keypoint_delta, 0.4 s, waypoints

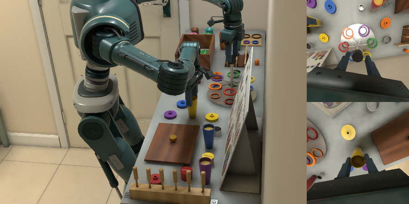R 73 931 1542, -1 100 0, -48 0 -88, 40. L 243 830 1686, -1 100 0, 57 1 82, 46. Base. Camera 1009, -4 52 86, 100 8 0

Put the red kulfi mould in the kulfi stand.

R500483500495500491504500508 L465481533471499521531500482 B500500500
